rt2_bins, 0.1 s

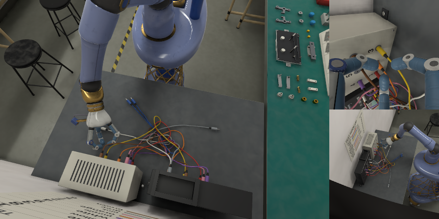R 624 -85 77, 74 30 -60, -67 36 -65, 25, tips 0 -19 132, 18 11 133, -18 11 133. Base. Camera 727 165 809, -39 -7 -92, -22 98 2

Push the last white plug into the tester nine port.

0 122 125 139 128 128 128 225 128 128 128 127 127 128 129 127 128 128 128 128
